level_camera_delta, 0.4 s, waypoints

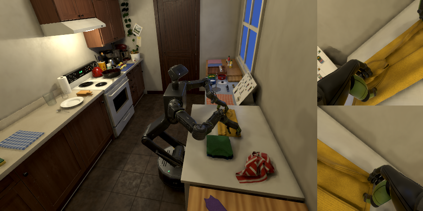R 519 950 1104, 12 99 -3, 95 -12 -28, 36, tips 15 21 124, 21 72 125, 4 72 125, -12 73 122, -27 75 109. L 527 942 1412, 9 100 -3, -96 10 25, 36, tips 15 -21 124, 21 -73 125, 4 -73 125, -13 -73 122, -28 -75 109. Base. Camera 1795, -6 49 87, 99 11 0

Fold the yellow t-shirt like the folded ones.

R477496507509500531499t500500500i500500500m500500500r500500500l500501500 L468501509506500522499t500500500i500500500l500500500 B500500500
